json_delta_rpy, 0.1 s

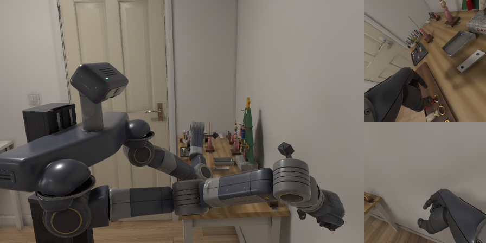R 652 -45 264, -14 55 -82, 97 25 1, 14, tips 15 26 124, 15 67 126, 7 43 75, -10 41 66, -22 39 59. L 197 724 91, -13 -3 -99, 23 -97 0, 11, tips 15 -28 125, 15 -66 126, 7 -43 74, -10 -40 66, -22 -39 60. Base. Camera 495 -721 664, -24 94 -24, 97 24 -2

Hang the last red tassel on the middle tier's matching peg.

{"left": {"position": {"x": -13.2, "y": -4.0, "z": -8.1}, "rotation": {"roll": -1.0, "pitch": 4.7, "yaw": 0.0}}}
